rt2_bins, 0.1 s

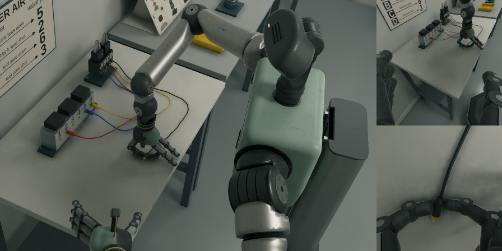R 416 -191 0, -10 4 -99, -99 -6 10, 12, tips 0 -17 127, 23 103 129, 0 13 131, -23 102 129. L 398 288 320, 39 -84 -37, -92 -35 -18, 126, tips 0 76 145, 23 -74 147, 0 -74 147, -23 -74 147. Base. Camera 178 942 1333, 7 -71 -70, -97 -22 12

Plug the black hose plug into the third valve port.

0 128 128 128 128 128 128 255 128 134 125 128 126 130 128 119 123 128 124 131 128 128 128 128 128 128 0 128 128 128 128 128 128 128 128 128 128 128 128 128 128 128
